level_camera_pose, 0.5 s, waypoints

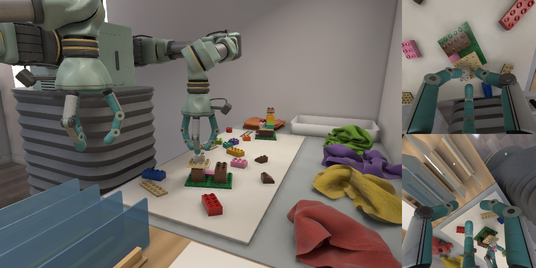R -212 128 477, 0 100 0, 13 0 99, 47, tips 0 -31 146, 28 16 146, -27 16 147. L -7 207 690, 0 100 0, -14 0 -99, 30, tips 0 22 146, 20 -12 146, -20 -12 146. Base. Camera 317, 0 24 97, 100 0 0
R447532369500600500513500599047t500500500i500500500m500500500 L498552423500600500486500401030t500500500i500500500m500500500 B500500500

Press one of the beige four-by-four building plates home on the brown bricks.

Ri499500500 L498554419502600501487501401014t500492500i493505500m507504500
